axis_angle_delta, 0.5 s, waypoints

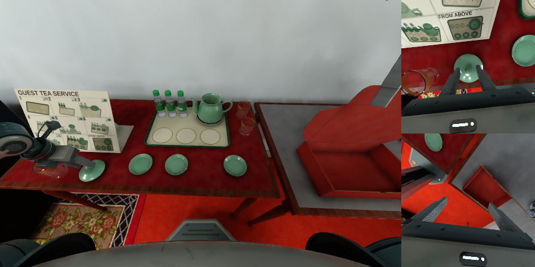R 412 -463 407, -24 -14 -96, 50 -87 0, 128. L 395 496 62, 21 0 -98, 0 -100 0, 50. Base. Head 0 50. Camera 130 0 590, 64 0 -77, 0 -100 0

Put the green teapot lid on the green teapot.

right position: 0.0 0.0 0.0; rotation: 0.96 -0.27 -0.07 0.1
left position: 0.1 0.0 -1.5; rotation: 0.03 -0.99 -0.10 0.1; gripper: 4.9
base: 0.0 0.0 0.0
